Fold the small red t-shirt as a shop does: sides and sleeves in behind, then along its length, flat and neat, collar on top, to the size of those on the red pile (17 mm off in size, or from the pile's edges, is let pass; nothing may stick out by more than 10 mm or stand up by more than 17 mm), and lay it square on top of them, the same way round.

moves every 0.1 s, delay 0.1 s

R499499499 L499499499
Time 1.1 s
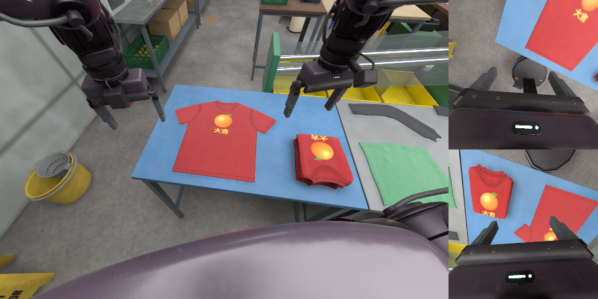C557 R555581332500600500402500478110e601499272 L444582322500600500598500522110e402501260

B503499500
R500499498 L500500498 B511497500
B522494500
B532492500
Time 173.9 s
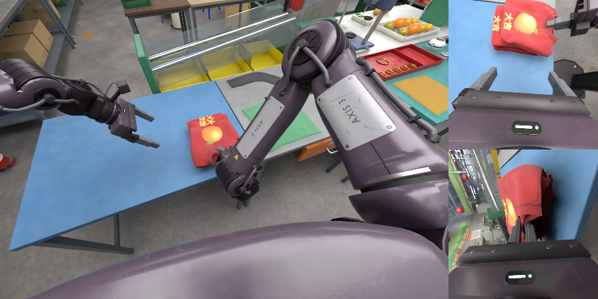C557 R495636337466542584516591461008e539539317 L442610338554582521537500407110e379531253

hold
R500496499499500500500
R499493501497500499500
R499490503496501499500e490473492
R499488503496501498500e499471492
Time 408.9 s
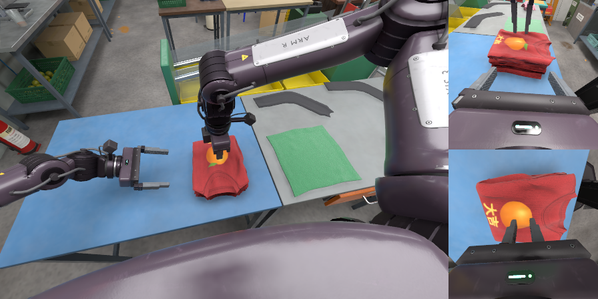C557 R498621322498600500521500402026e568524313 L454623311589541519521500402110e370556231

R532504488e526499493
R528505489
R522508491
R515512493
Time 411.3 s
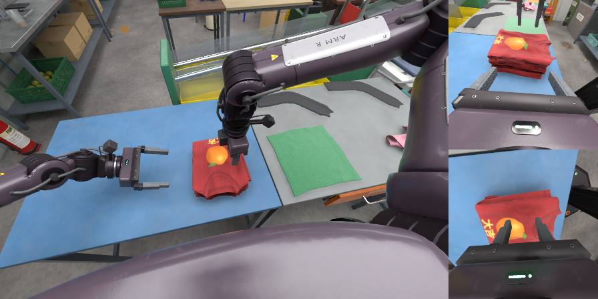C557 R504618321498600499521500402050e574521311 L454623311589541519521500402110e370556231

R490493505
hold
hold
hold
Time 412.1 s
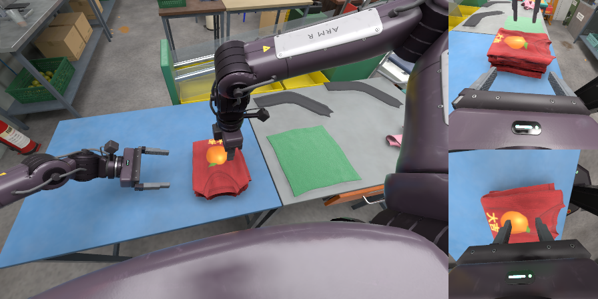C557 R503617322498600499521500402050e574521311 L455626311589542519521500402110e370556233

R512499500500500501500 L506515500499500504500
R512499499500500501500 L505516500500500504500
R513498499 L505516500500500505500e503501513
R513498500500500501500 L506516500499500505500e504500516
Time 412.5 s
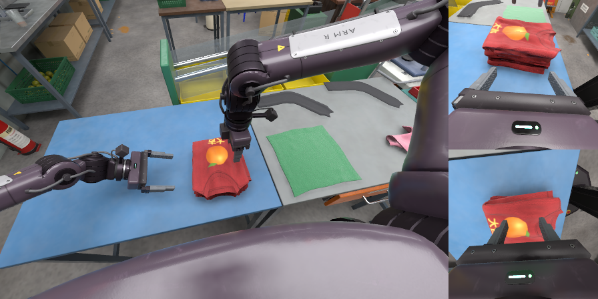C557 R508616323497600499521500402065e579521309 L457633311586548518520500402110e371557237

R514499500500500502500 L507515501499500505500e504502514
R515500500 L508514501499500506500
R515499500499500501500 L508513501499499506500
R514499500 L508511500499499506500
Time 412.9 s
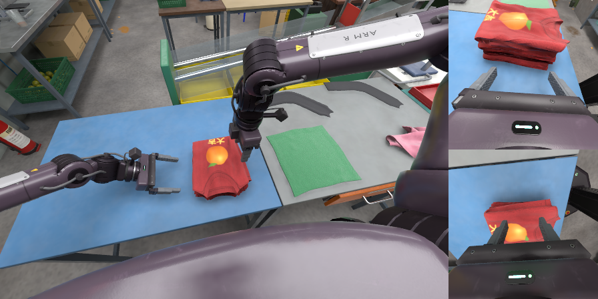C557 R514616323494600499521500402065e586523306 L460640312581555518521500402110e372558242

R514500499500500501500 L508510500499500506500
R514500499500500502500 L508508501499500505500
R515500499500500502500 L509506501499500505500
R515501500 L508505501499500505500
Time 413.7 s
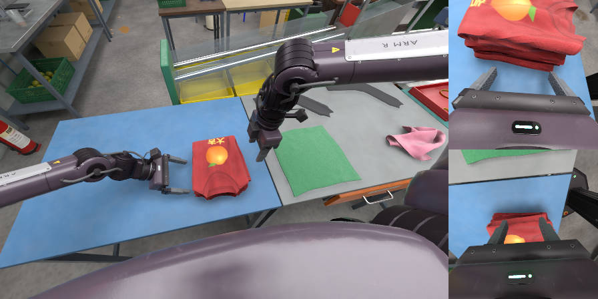C557 R526617323490599497521500402065e599526299 L466645313573566516521500402110e375559250

R511502499 L508499501
R511503498500500501500 L507500501
R510503498500500502500 L507499501
R509504499500500502500 L507499500
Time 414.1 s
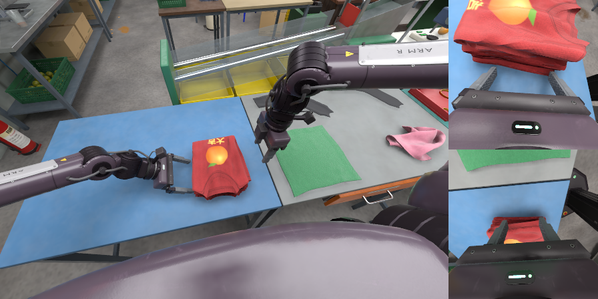C557 R531619323487599498521500402065e605529295 L469645314573567516521500402110e376560252

R508504499 L507499500
R507504498499500501500 L507499500
R507504498499500502500 L507500501
R507504499 L508500501
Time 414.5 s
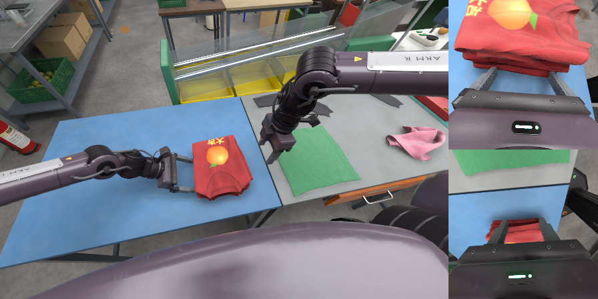C557 R534621323485599497521500402065e608531292 L472645315573567516521500402110e378561254

R506504498500500501500 L508499501
R504504498500500501500 L508499501
R504504498500500502500 L508499501
R504505498 L507499500e504500507
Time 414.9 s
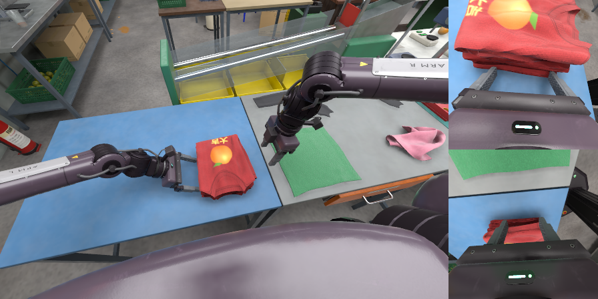C557 R536623323482598496521500402065e611534290 L476645316573567516521500402110e379562256

R503505498500500501500 L507500500e505498509
R502504498e502507500 L506500500e504500507
R502504498500500501500e503508499 L505499501
R502504498e503506499 L504499500
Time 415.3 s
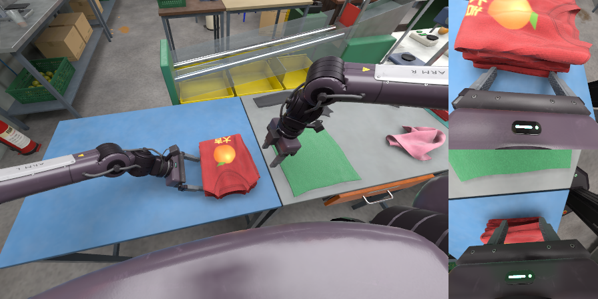C557 R537625322481598496521500402065e612536289 L478645316573567516521500402110e380561259

R501503498500500501500e501504500 L504499500
R501503498e501503500
R501502499500500501500e500501500 L501499499
R500501499
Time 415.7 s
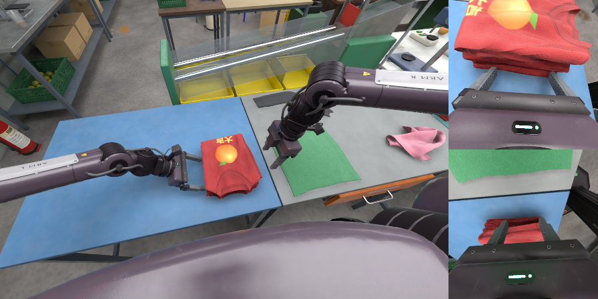C557 R538627322480598496521500402065e613538288 L479645316573567515521500402110e381561259

hold
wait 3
R499499498 L499500499
L498500499
R499499499
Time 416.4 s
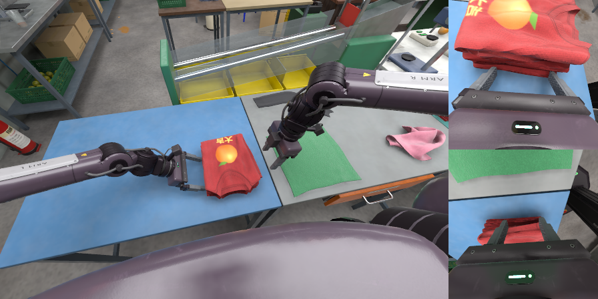C557 R538627322480598496521500402065e613538288 L479645316573567516521500402110e380561259

hold
hold
hold
R499504498
R498509498
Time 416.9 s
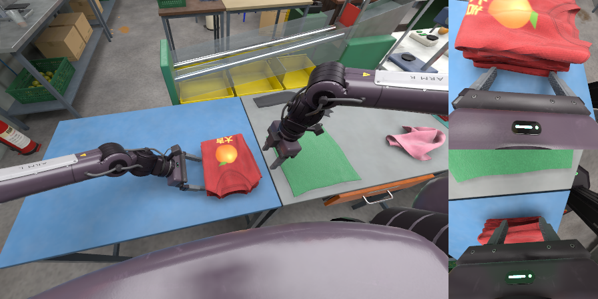C557 R537628322479598496521500402065e613538288 L479645316573567516521500402110e380561259

R498511498
R498512499
R497513499e495507507
R497512498e496508506
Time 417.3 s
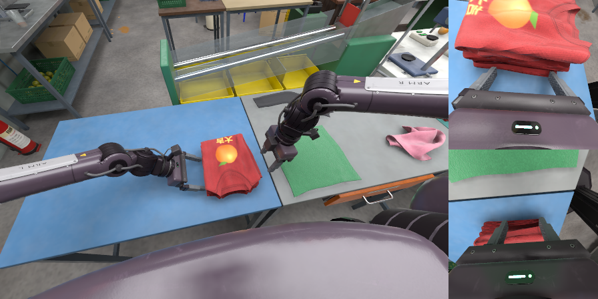C557 R536633321480598496521500402065e612540290 L479645316573567516521500402110e380561259

R496510498
R495508498
R494505498
R493502498
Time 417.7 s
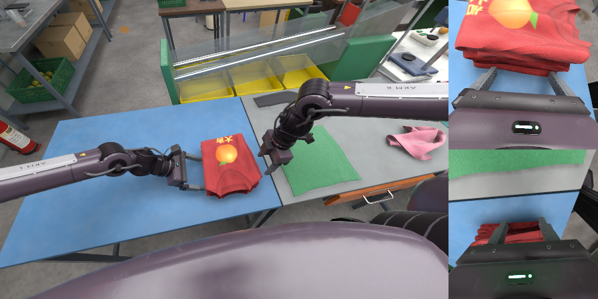C557 R534637321480598496521500402065e610541293 L479645316573567516521500402110e380561259

R493499497
R493497497
R494496498
R494496498
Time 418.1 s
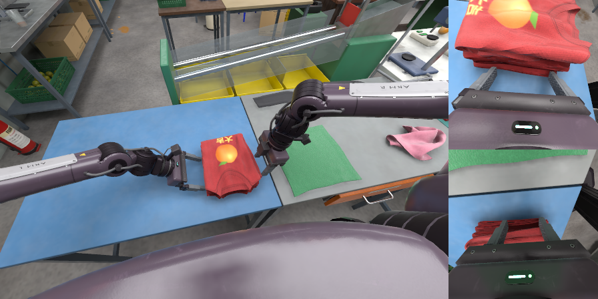C557 R531636320480598496521500402065e608541294 L479645316573567516521500402110e380561259

R494496498
R494496498
R495497498
R495498498
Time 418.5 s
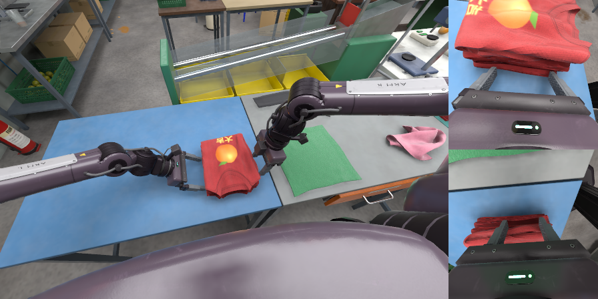C557 R529635320480598496521500402065e607540296 L479645316573567516521500402110e380561259

R495498498
R495498498
R495499498
R496499498
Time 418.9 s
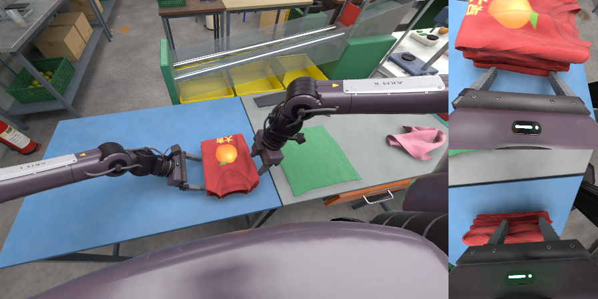C557 R527635319480598496521500402065e605540297 L479645316573567516521500402110e380561259

R497498498
R497498498
hold
hold
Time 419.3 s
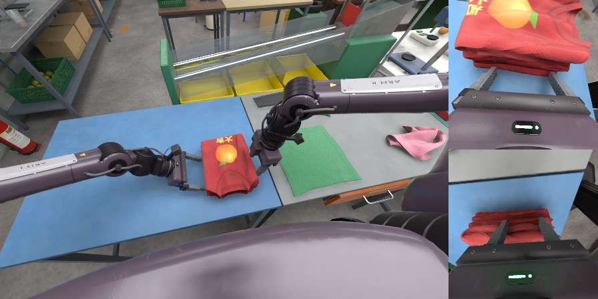C557 R525634319480598496521500402065e605539298 L479645316573567516521500402110e380561259

hold
R501499499 L497499499500500499500
R502499499 L494499498500500498500
R504499500 L492498497501500498500
R506499500 L491498497501500497500
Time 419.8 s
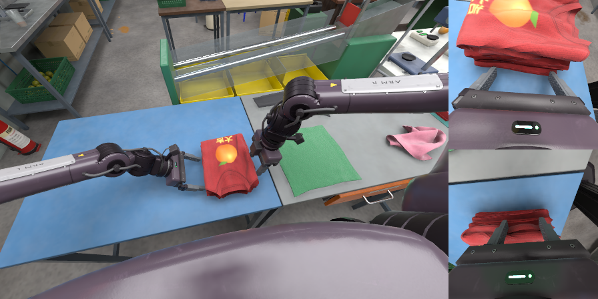C557 R526634319479598496521500402065e605540297 L477645316574565516521500402110e379561257

R508498501 L490497497501500497500
R509497501500500500540 L489496497501500496500
R509495502500500499540 L489494497501500496500
R509493502500500499540 L489493496501500496500
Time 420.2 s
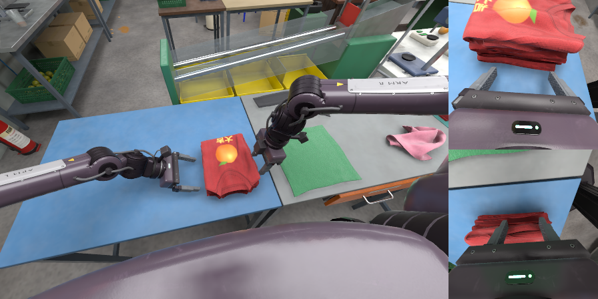C557 R530633320480598496521500402065e608540295 L473644315577561517521500402110e376561252

R509492502500500499540 L489492496501500496500
R509491503500500498540 L489491497501500495500
R506489504501500498526 L490489497501500495500
R504488503501500498500 L490488497501500496500
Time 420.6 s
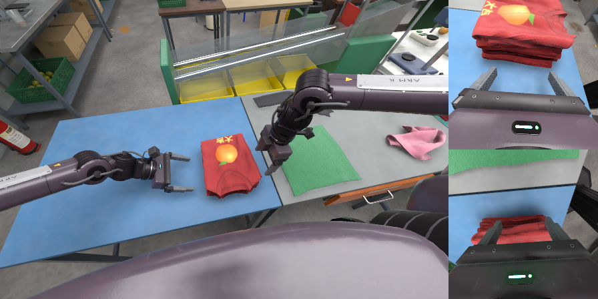C557 R533630322482598496521500402105e609539293 L468640314581555518521500402110e374560246

R502487502501500498500 L491487497501500496500
R500486502500500498500 L491486497501500495500
R499486503500500498500e494490505 L492486498501500495500
R499486503501500498500 L493486498501500496500
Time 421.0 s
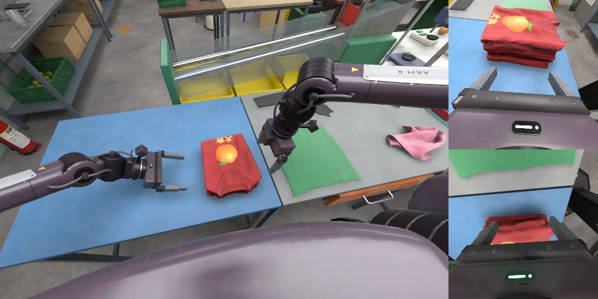C557 R534624323485599497521500402110e608536293 L464634313585550519521500402110e372559241

R499486503501500498500 L494485498501500496500
R500485503500500498500 L495484498501500496500
R499485503500500498500 L496485498501501497500
R499487502 L496487498500501497500
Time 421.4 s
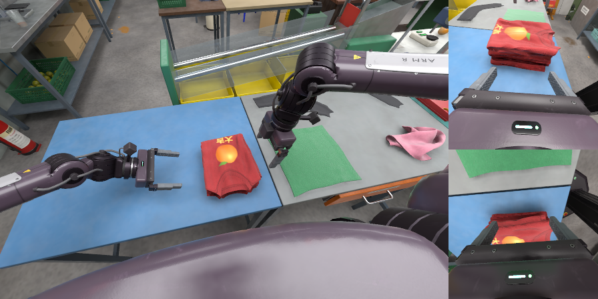C557 R534618325488599497521500402110e607533295 L461628313588544519521500402110e371558237

R499488502500500499500e493490503 L497488498500500497500
R500489502500500498500e494489503 L498489498501500498500
R500493501e496493502 L499493499501500499500
hold
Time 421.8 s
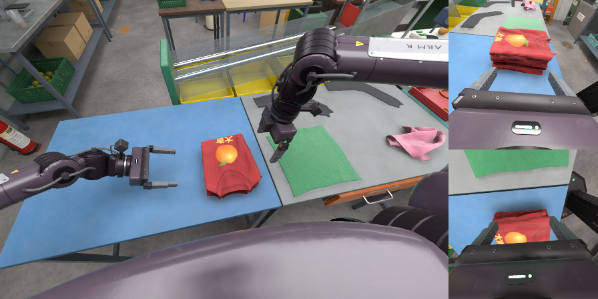C557 R533613326490599497521500402110e605530295 L460623312589541519521500402110e370557235

hold
hold
hold
R502505496501500500460
R503511494501500499460
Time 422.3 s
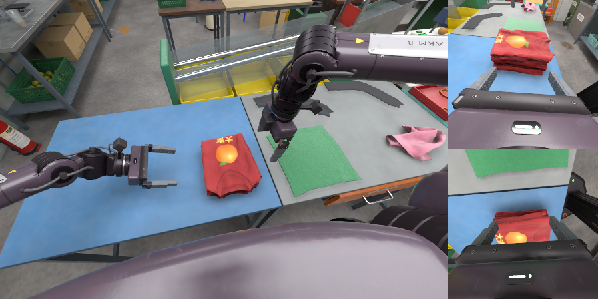C557 R533613326490599498521500402110e605530295 L460623312589541519521500402110e370557235

R504515493500500498460
R503516493
R503516492501500499500
R503516492501500498460
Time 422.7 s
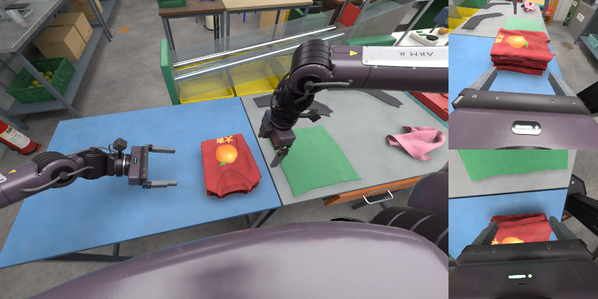C557 R535620324492600498521500402096e606532296 L460623312589541519521500402110e370557235

R503516492500500498460
R503515493500500498466
R502515493501500498500
R501514493501500498500
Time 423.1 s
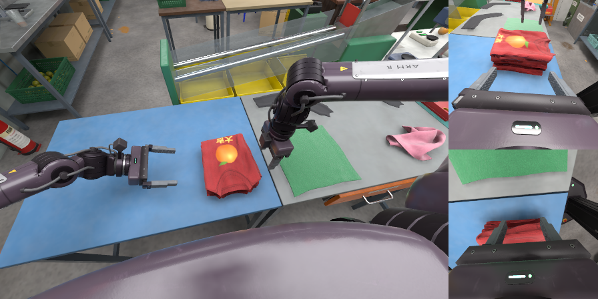C557 R536627321495600499521500402061e604535297 L460623312589541519521500402110e370557235

R501512493501500498500e493500506
R500510495501500498500
R499509496
R499508495500500498500
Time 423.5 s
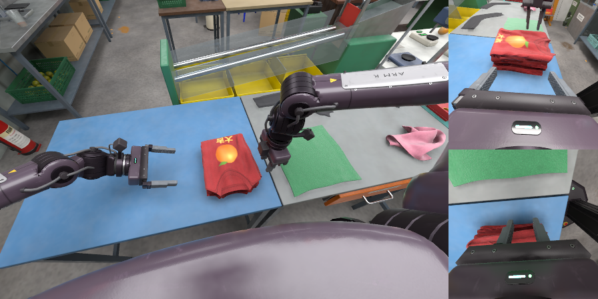C557 R536633319498600500521500402040e602535300 L460623312589541519521500402110e370557235

R499506496
R498504497501500498500
R498503497
R498502498500500499500
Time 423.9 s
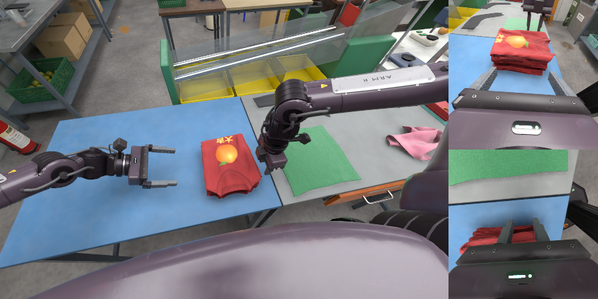C557 R535636317501600501521500402040e599536302 L460623312589541519521500402110e370557235

R497501498
R496500498
R495499498
R495499498
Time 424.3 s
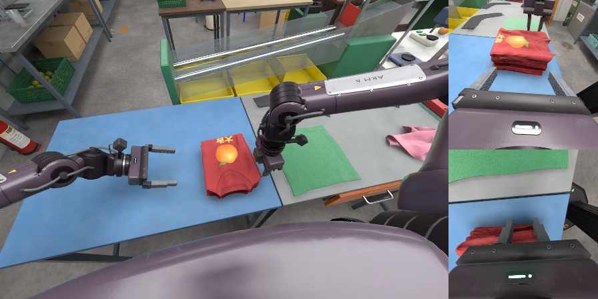C557 R533636317502600500521500402040e597535304 L460623312589541519521500402110e370557235

R495498498
R495498498
R495498498
R495497498
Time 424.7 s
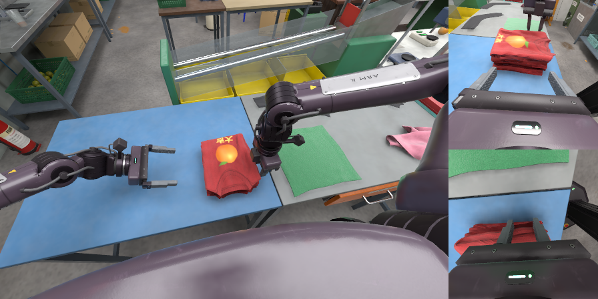C557 R531636316502600500521500402040e595535305 L460623312589541519521500402110e370557235

R495498498
R495498498
R495499498
R495500498
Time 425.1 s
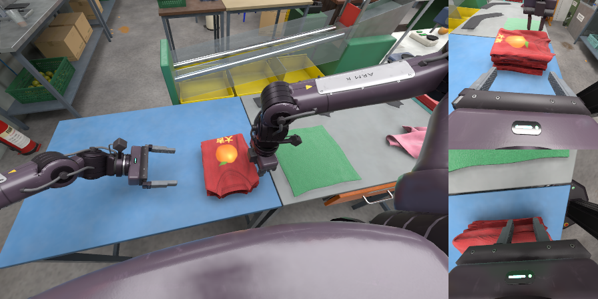C557 R528635316502600500521500402040e593535306 L460623312589541519521500402110e370557235

R496500498
R496500498
R496500498
R497500498
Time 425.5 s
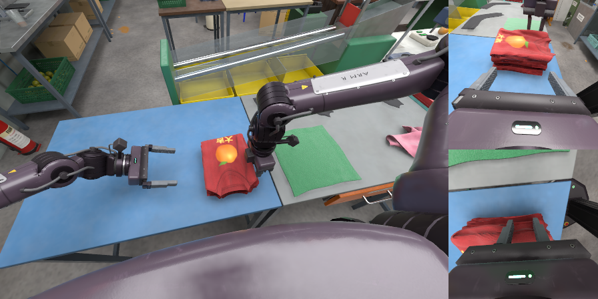C557 R526635315502600500521500402040e591535307 L460623312589541519521500402110e370557235

hold
hold
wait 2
R502500500
R503499500
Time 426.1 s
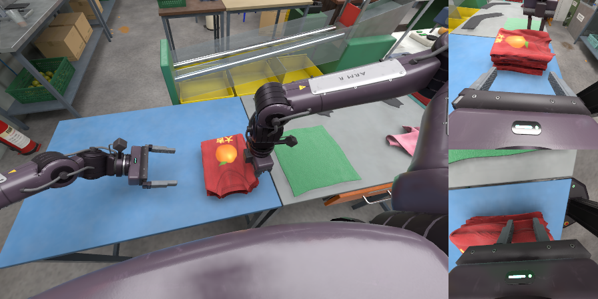C557 R526635315502600500521500402040e591535307 L460623312589541519521500402110e370557235

R504499500
R505499500
R505500500
R506499500
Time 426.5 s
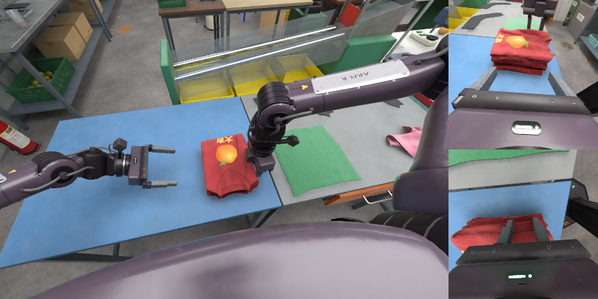C557 R527635316502600500521500402040e593535306 L460623312589541519521500402110e370557235

R507499500
R509498501
R510497501500500500540
R509494502500500501500e509496493
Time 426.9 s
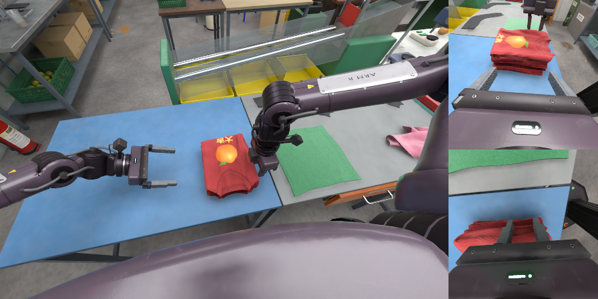C557 R531634316502600500521500402040e596535304 L460623312589541519521500402110e370557235

R508492503500500502500
R507491504500500502500
R507490505500500502500
R506488505499500502500
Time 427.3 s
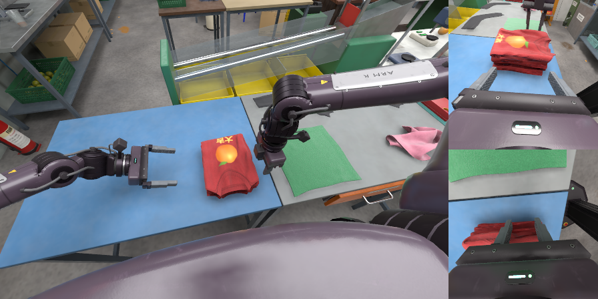C557 R534631318499600500521500402061e601534300 L460623312589541519521500402110e370557235

R504487505499500503500
R501487505
R500486505500500502500
R499485506500500502500
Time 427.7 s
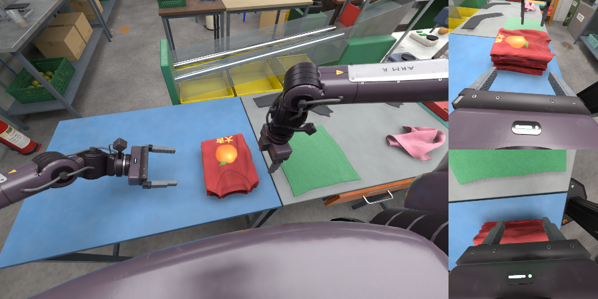C557 R535626321495600499521500402080e604533297 L460623312589541519521500402110e370557235

R499485506500500502500
R498486505500500502500
R498486505
R499486505499500501500
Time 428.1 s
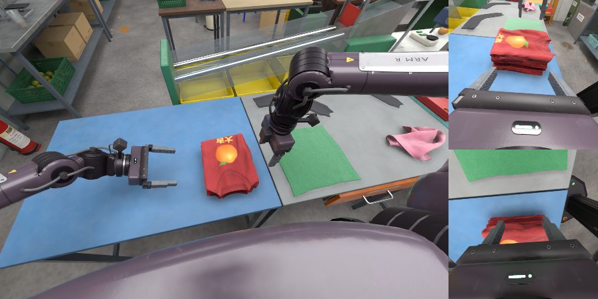C557 R534619324492600499521500402080e605532296 L460623312589541519521500402110e370557235

R498487505499500502500
R498488505e500493499
R499490503500500501500
R500494501
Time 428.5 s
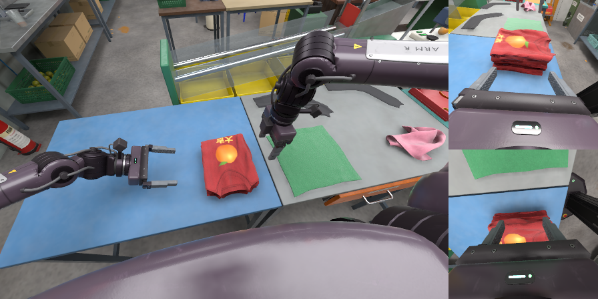C557 R533614326490600498521500402080e605530295 L460623312589541519521500402110e370557235

R500497500
hold
hold
hold
hold
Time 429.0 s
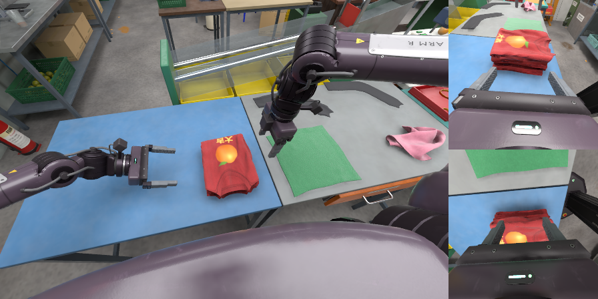C557 R533613326490599498521500402080e605529295 L460623312589541519521500402110e370557235

R501500499
hold
R501500499
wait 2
R494501495500500500460
R488503491500500499460
R486505490501500498460
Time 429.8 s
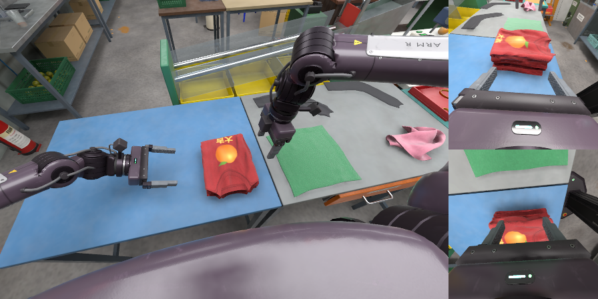C557 R531614325491600498521500402080e603529297 L460623312589541519521500402110e370557235

R485505490501500498500
R486507489500500498500
R487508490500500498461
R489510491501500498500
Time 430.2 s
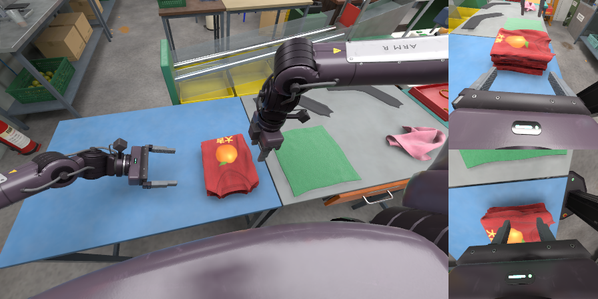C557 R525617321494600498520500402040e597529302 L460623312589541519521500402110e370557235

R491511492
R493511493501500499500
R495512494500500498500
R497511496500500498500e489499507
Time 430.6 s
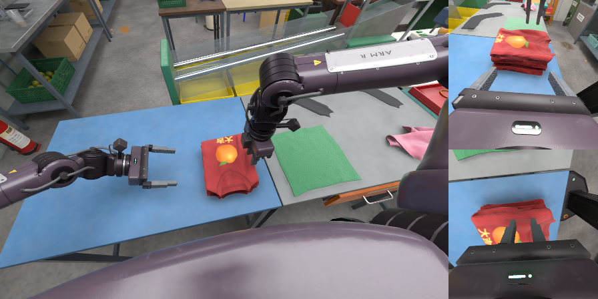C557 R521623318497600499521500402030e592530306 L460623312589541519521500402110e370557235

R499511497
R500509498
R501509498
R501507499
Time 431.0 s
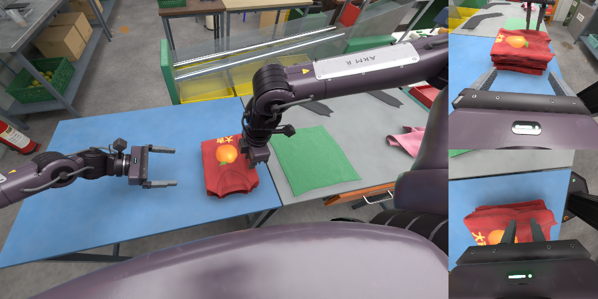C557 R521627317498600499520500402030e590530307 L460623312589541519521500402110e370557235

R501506500
R501506500
R502505499
R502504499
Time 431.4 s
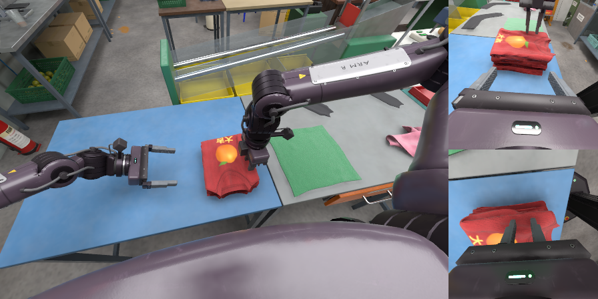C557 R521630317498600499521500402030e590532308 L460623312589541519521500402110e370557234

R501503499
hold
hold
hold
R501498499
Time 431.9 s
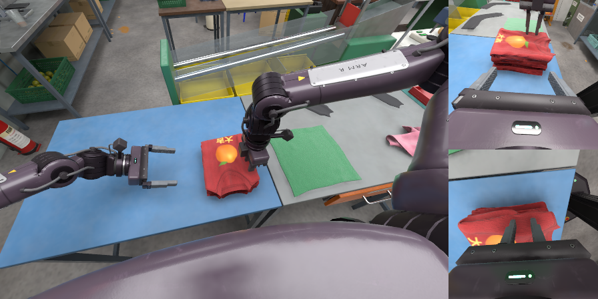C557 R521631317498600499521500402030e590532308 L460623312589541519521500402110e370557235

R501496499
R501494499
R501491499
R502488501
